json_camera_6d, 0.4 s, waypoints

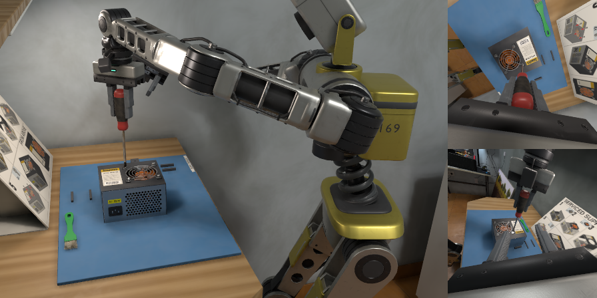R -227 -170 1245, -20 67 -72, -86 -47 -19, 52. L -245 -89 1119, -2 92 39, -93 -16 32, 29. Base. Camera 612, 2 -92 -40
{"right": {"position": [-0.227, -0.170, 1.245], "rotation": [0.459, -0.581, -0.672, -0.865, -0.465, -0.189], "gripper": 0.052}, "left": {"position": [-0.245, -0.089, 1.119], "rotation": [-0.356, 0.361, -0.862, -0.934, -0.161, 0.319], "gripper": 0.029}, "base": [0.000, 0.000, 0.000]}

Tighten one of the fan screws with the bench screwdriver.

{"right": {"position": [-0.227, -0.170, 1.245], "rotation": [0.459, -0.583, -0.671, -0.865, -0.465, -0.187], "gripper": 0.052}, "left": {"position": [-0.246, -0.082, 1.123], "rotation": [-0.444, 0.350, -0.825, -0.896, -0.193, 0.400], "gripper": 0.019}, "base": [0.000, 0.000, 0.000]}
